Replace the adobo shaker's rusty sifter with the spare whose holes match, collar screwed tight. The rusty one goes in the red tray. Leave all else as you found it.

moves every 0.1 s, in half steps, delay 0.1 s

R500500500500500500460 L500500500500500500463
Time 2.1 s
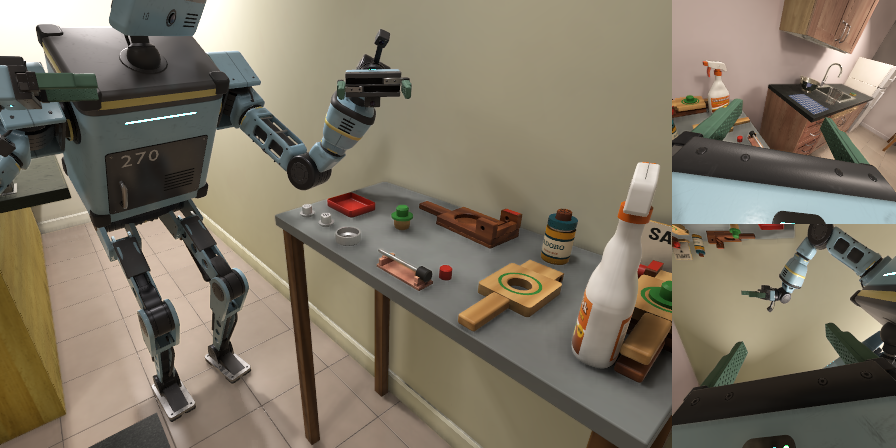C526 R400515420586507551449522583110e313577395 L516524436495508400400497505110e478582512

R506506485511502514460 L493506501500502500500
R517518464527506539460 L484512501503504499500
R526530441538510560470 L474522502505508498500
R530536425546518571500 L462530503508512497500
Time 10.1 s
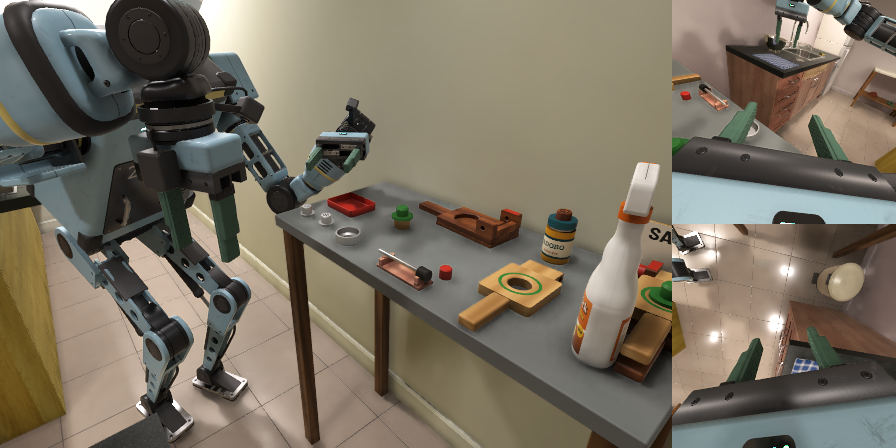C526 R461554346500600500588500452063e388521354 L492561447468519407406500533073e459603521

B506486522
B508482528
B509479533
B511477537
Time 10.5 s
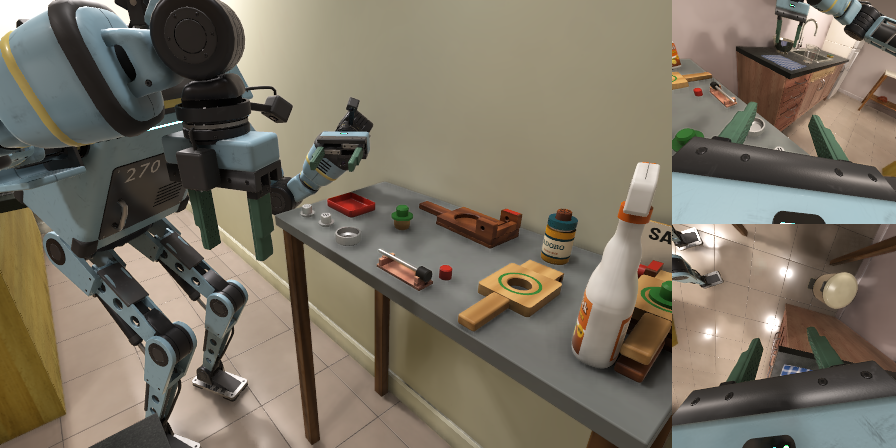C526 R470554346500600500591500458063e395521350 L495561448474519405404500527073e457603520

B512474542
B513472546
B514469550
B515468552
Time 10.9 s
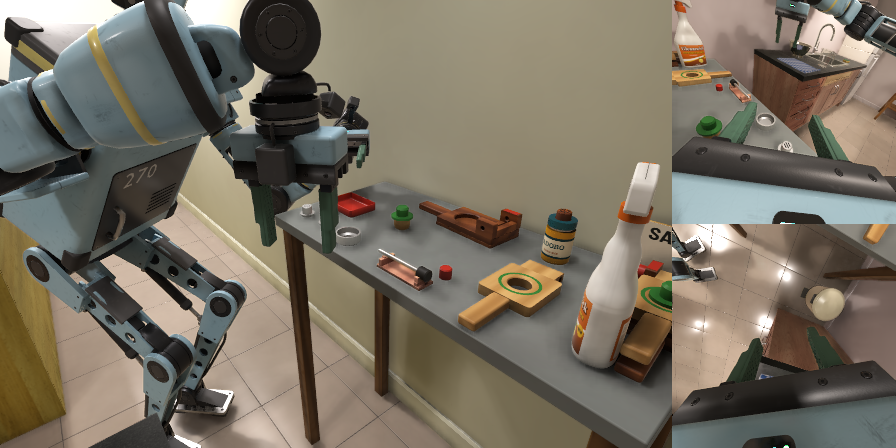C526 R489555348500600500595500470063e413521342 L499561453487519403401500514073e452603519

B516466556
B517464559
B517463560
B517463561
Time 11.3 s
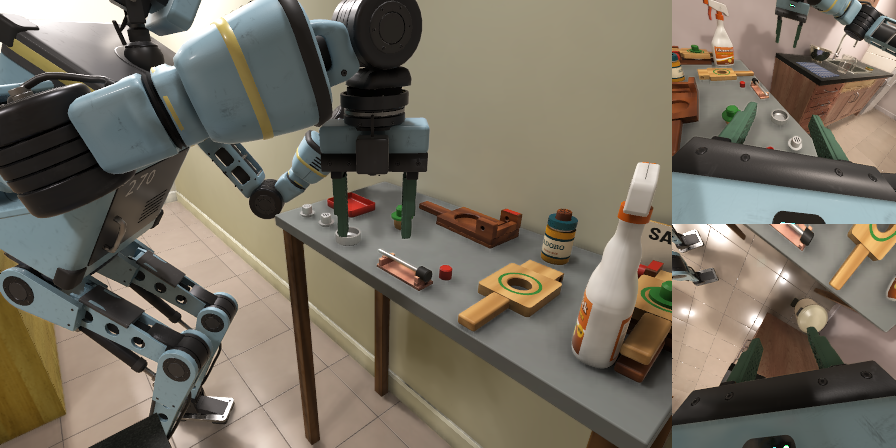C526 R512555354500600500599500487063e437521335 L504562459504519402400500496073e446603517

B518463562
B518463561
B518463561
B517463560
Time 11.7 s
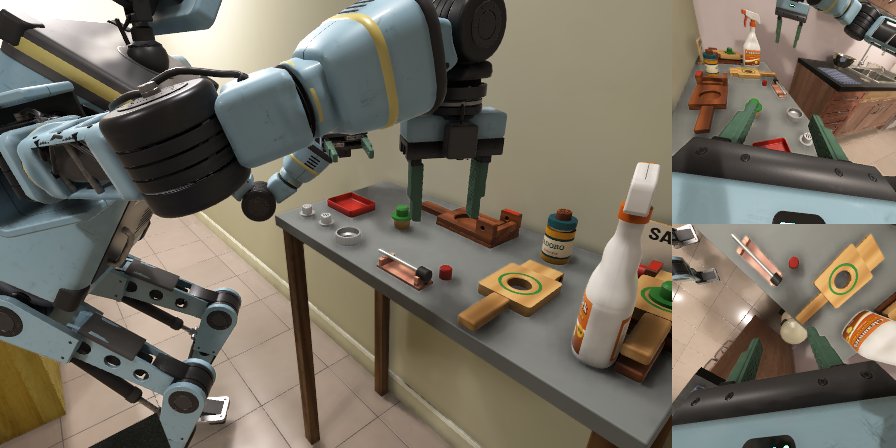C526 R538555367500600500600500508063e472521333 L508562468524519405403500475073e439603512

B516464558
B516466556
B515467553
B514469551
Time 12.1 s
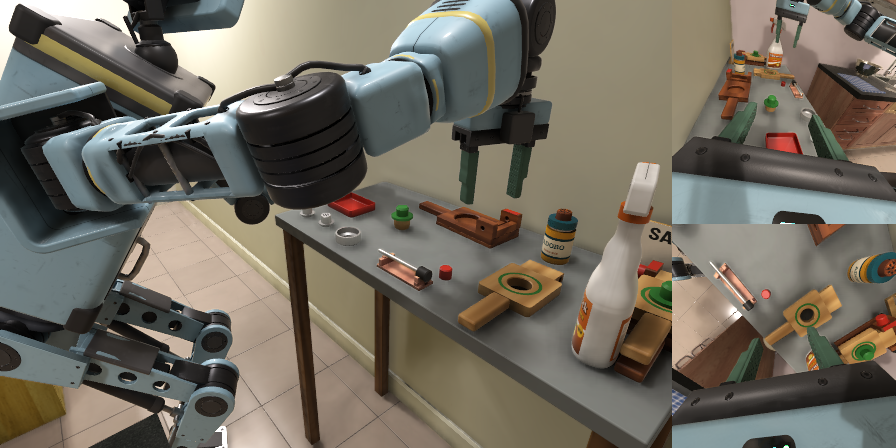C526 R556555382500600500597500525063e498521337 L510562476540519411409500459073e434603507

B513471547
B512474543
B511477538
B510479534
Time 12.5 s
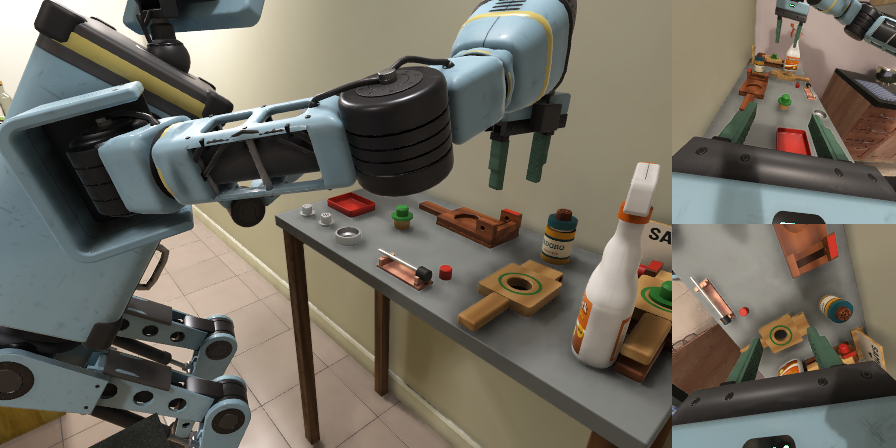C526 R569555395500600500592500538063e517521343 L510562483552519417415500447073e431603503

B508482529
B506485524
B504489518
B503492513
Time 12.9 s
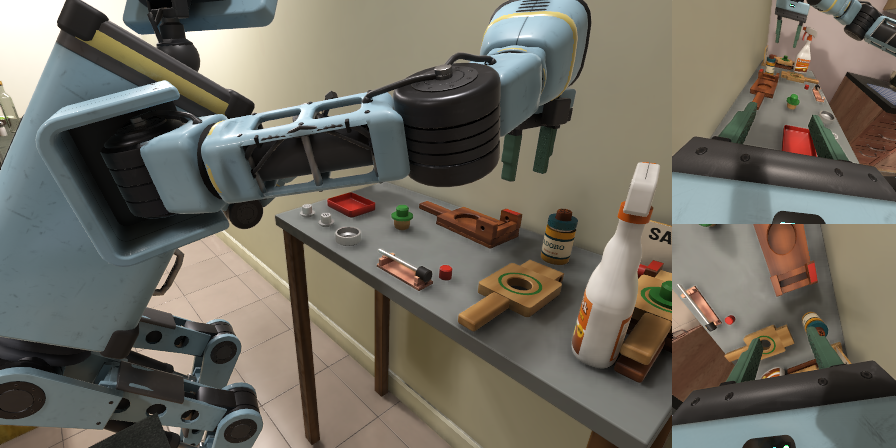C526 R575555403500600500590500544063e526521347 L510562486558519421419500441073e430603501

B502496507
hold
hold
hold
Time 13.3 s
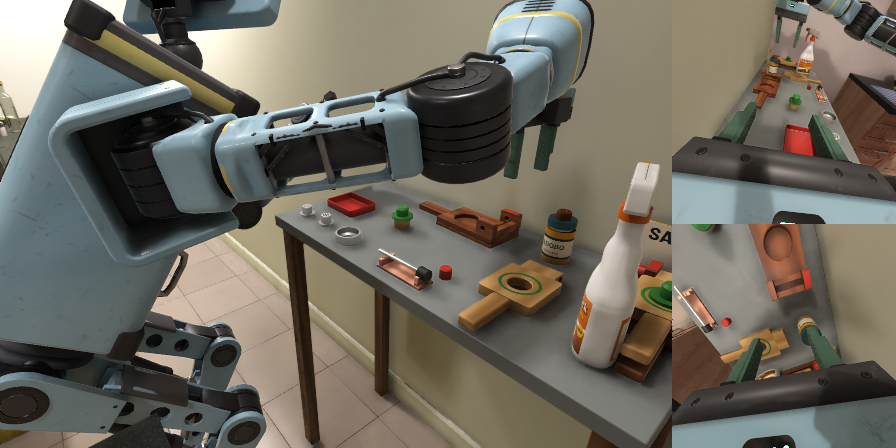C526 R576555405500600500589500546063e529521348 L510562487559519422420500440073e430603500

hold
hold
R521516495500502500496
R542534488500506500500
R561552482500508500500
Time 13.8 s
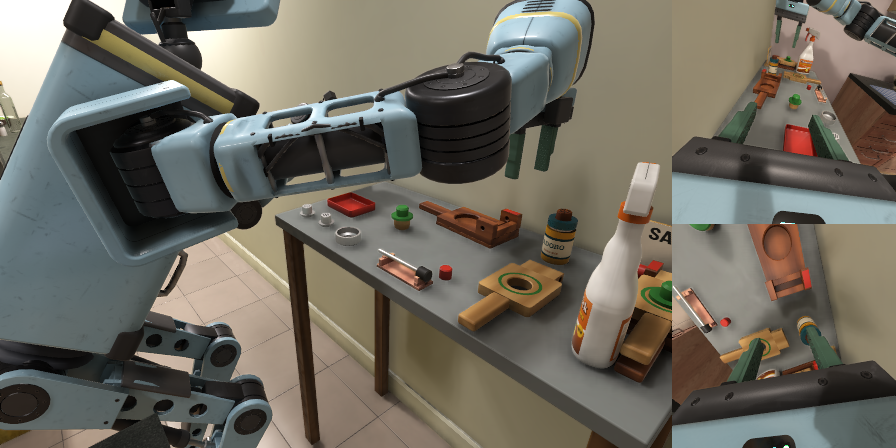C526 R579557404500600500589500545059e529522350 L510561487559519422420500440073e430603500

R571562480500508500500
R558564483500508500500
R536560492
R515550497501502498500
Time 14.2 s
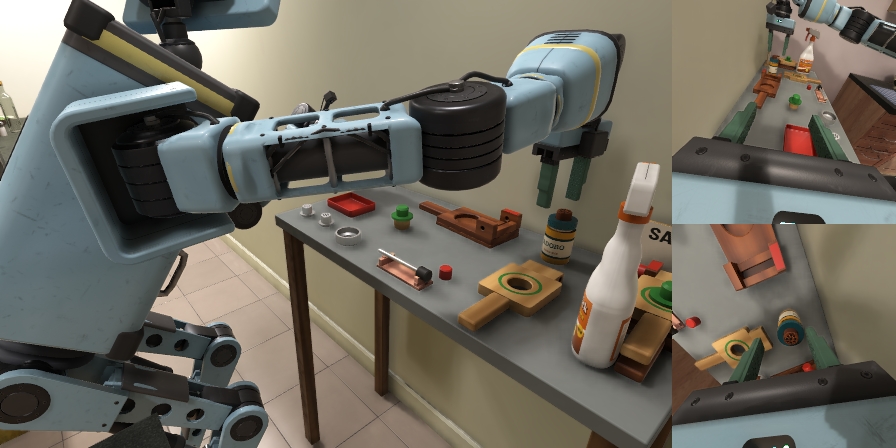C526 R591568400499600500592501540059e531526355 L510562487559519422420500440073e430603500

R505540498
R501522498
hold
hold
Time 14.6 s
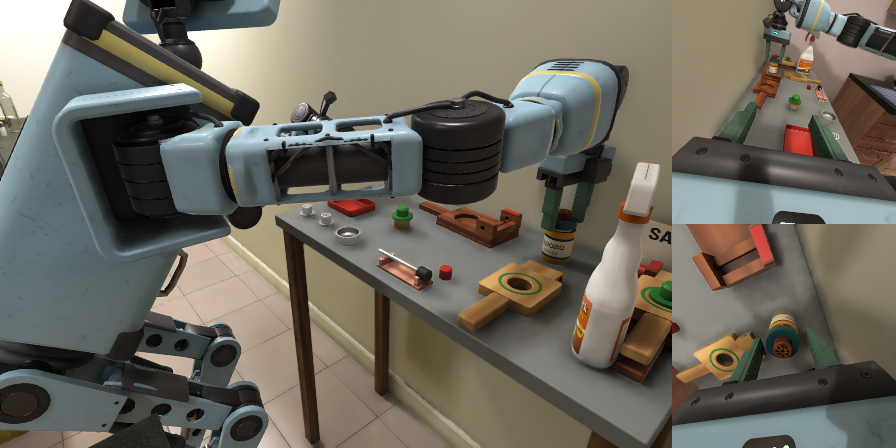C526 R593577400500600500592500539059e531530355 L510562487559519422420500440073e430603500

hold
hold
R500500500500500500473
hold
hold
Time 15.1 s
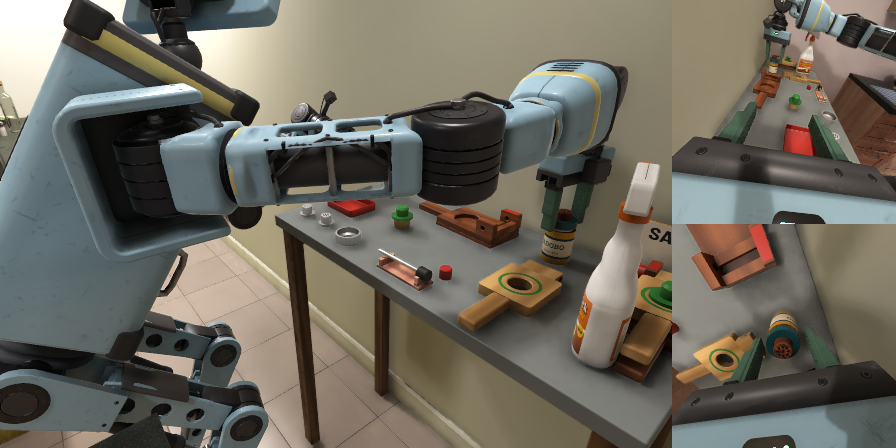C526 R593577400500600500592500539043e531530355 L510562487559519422420500440073e430603500

hold
R500496500
R499476502
R495452506498500499500
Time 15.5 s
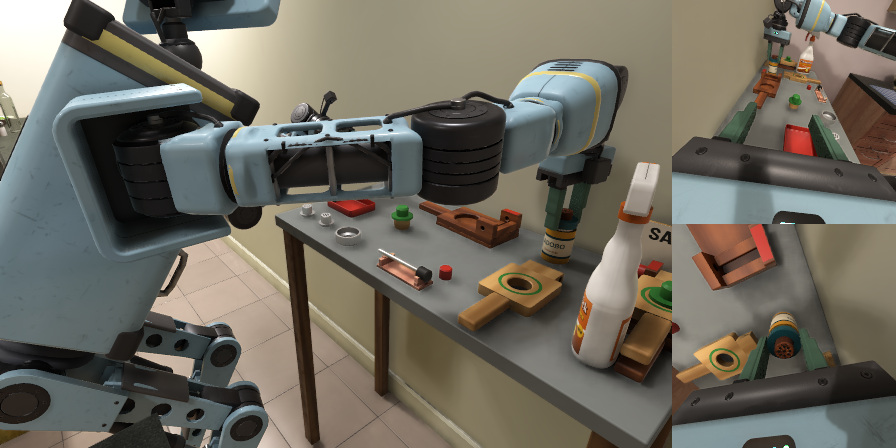C526 R593575400500600500592500539041e531529356 L510562487559519422420500440073e430603500

R480432521
R465424538
R446442556
R432468566
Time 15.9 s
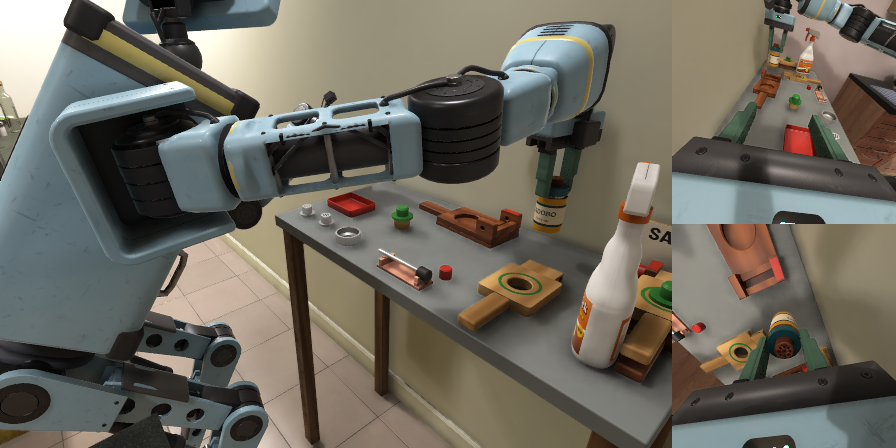C526 R588562406501600500592499539041e530524357 L510562487559519422420500440073e430603500

R426490572
R427500575
R425506576
R425506576e500498527
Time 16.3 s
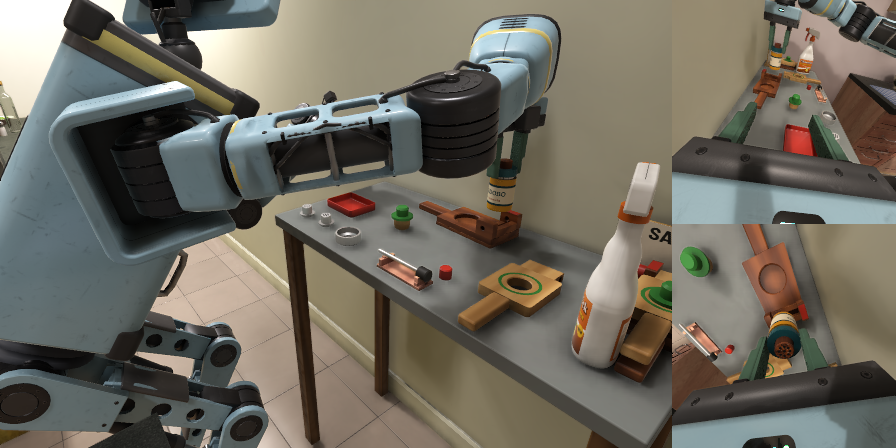C526 R572560422501600500592500539041e530523359 L510562487559519422420500440073e430603500

R425506576
R426506577
R426506577
R427506575
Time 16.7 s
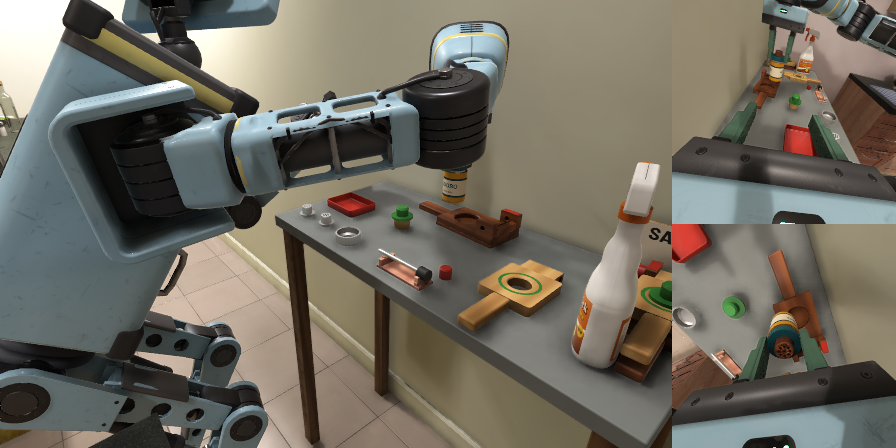C526 R556562439501600500592500539041e530523367 L510562487559519422420500440073e429603500

R426506574
R426506574
R427506575
R426506577
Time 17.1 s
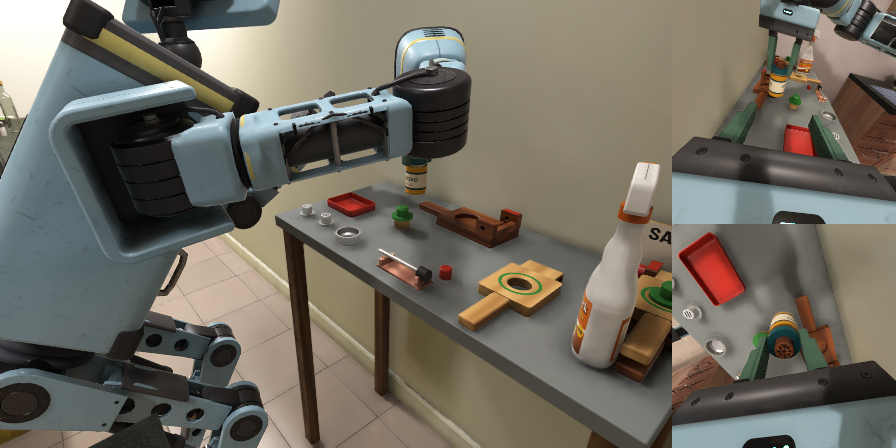C526 R537563458500600500592500539041e528524383 L510562487559519422420500440073e429603500

R427506575
R430506570
R445506555
R462504539
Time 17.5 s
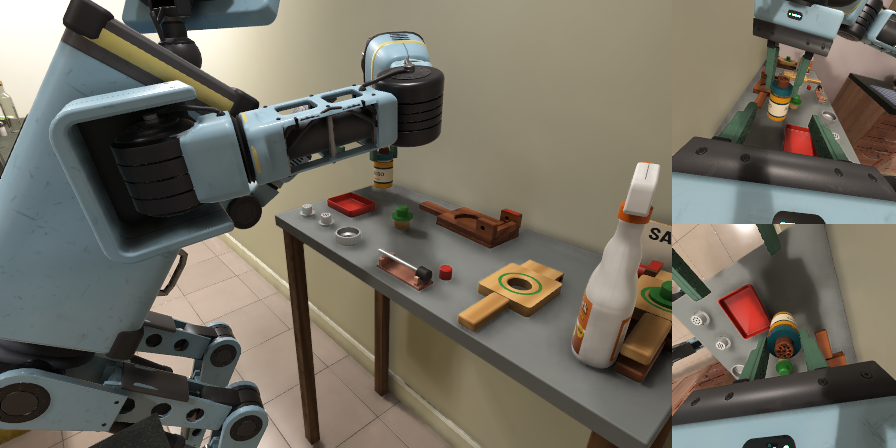C526 R523565473501600500592500539041e523523397 L510562487559519422420500440073e429603500

R480502521
hold
hold
hold
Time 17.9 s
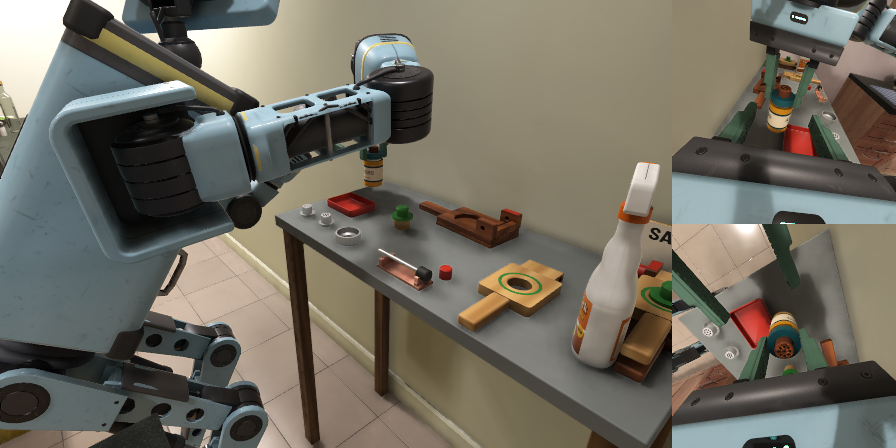C526 R520565475500600500592500539041e522524400 L510562487559519422420500440073e429603500

hold
L510514489500502500496
L521528477
L529534466500502500500
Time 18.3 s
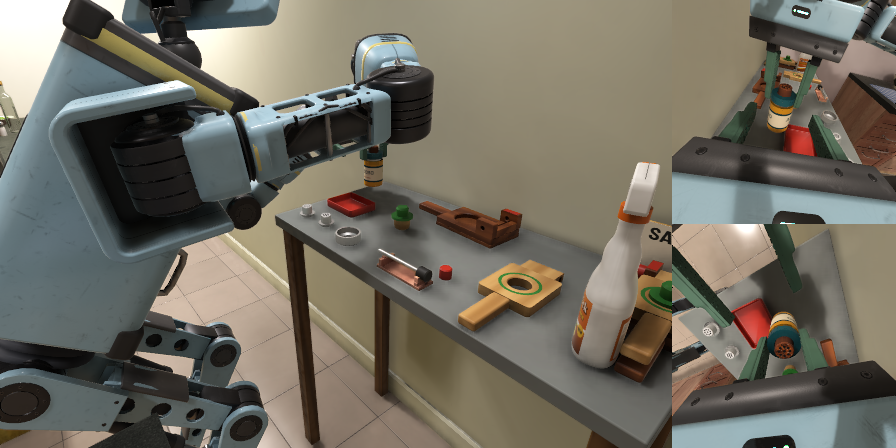C526 R520565475500600500592500539041e522524400 L511564485558519421420500440073e429603500

L535532459500504500500
L533526458
L528518463
L523512469
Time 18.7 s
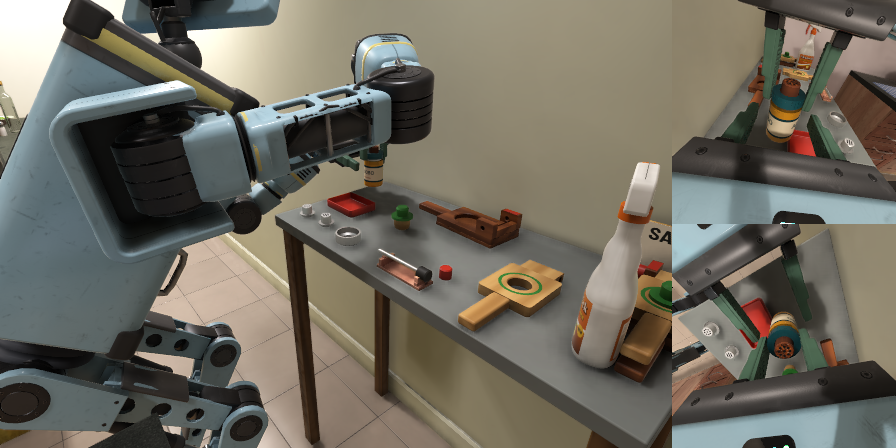C526 R520565475500600500592500539041e522524400 L519570476557519420418500442069e431604493

L516506477
L509502487
hold
hold
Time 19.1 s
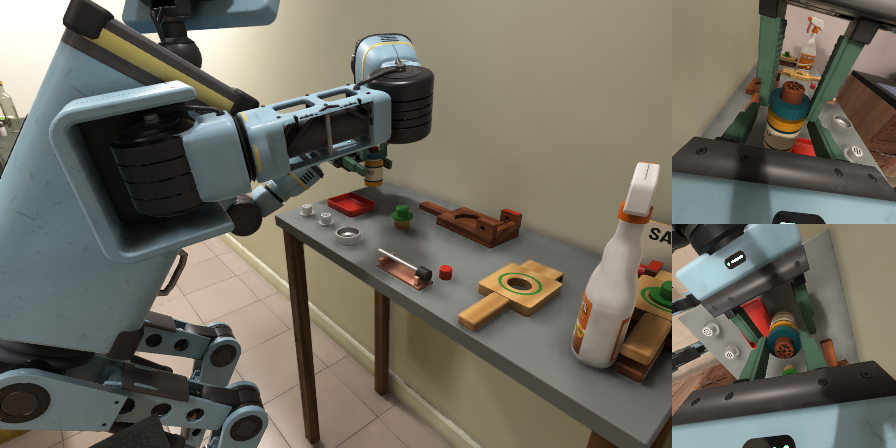C526 R520565475500600500592500539041e522524400 L521571472557519420418500442069e432604491

hold
L500500500500500500465
hold
hold
hold
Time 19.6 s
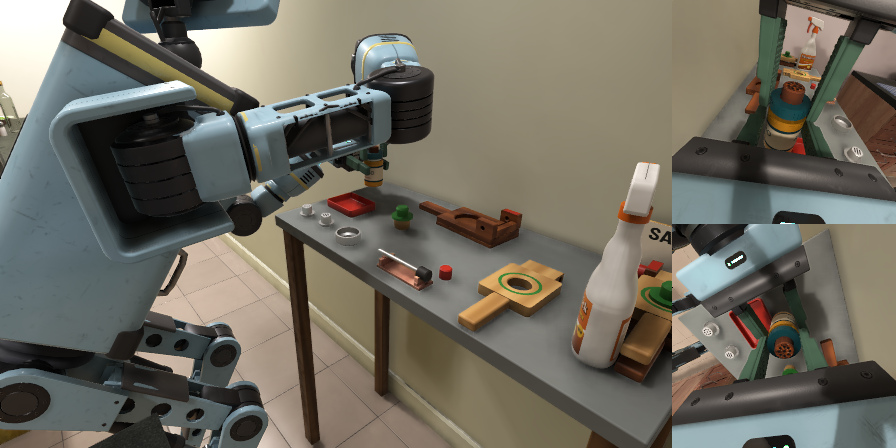C526 R520565475501600500592499539041e522524400 L521571472557519420418500442044e432604491

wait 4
R500498500499498502500
R502496501499492502500
R502496501499454502500
R500496500501412503500
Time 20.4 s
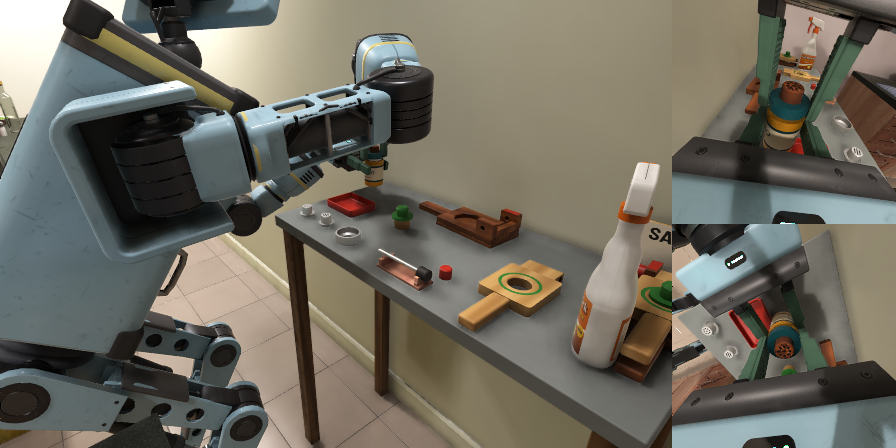C526 R521565475500600500589500545041e522524400 L522571473557519420419499442044e432604491

R501498498502394501500
R501498498500392500500
R500498500500390500500
R502498501501392498500
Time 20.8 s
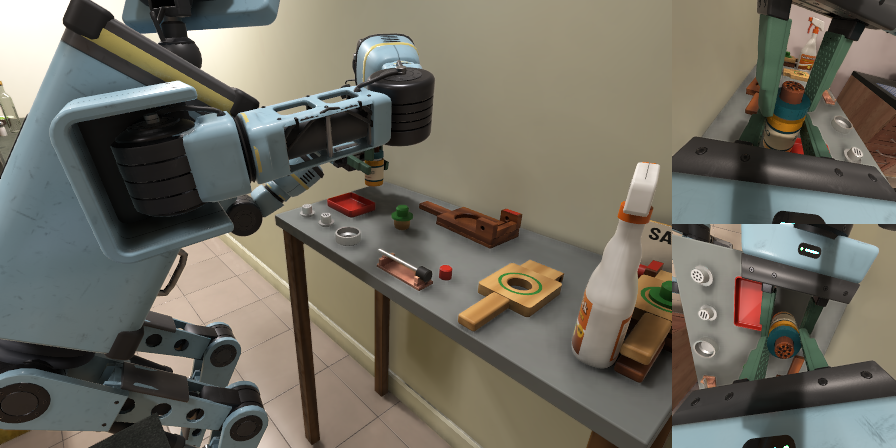C526 R521565475499600500540500592041e522524400 L522571472557519420419500442044e432604491

R502496501501390498500
R502496501501388498500
R502498501501390498500
R502498501501390498500
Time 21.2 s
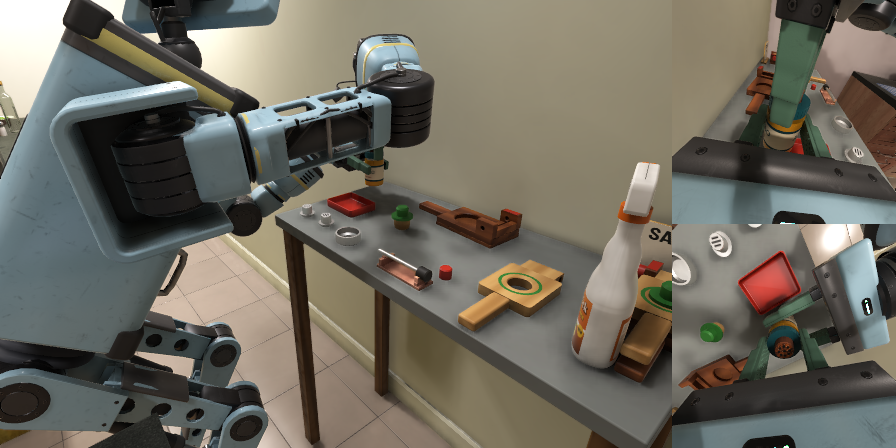C526 R520564475499600499450500587041e522525400 L522571473557518420419501442044e432604491

R502498501503392499500
R502498501504390497500
R502498501504390497500
R501496503504390497500
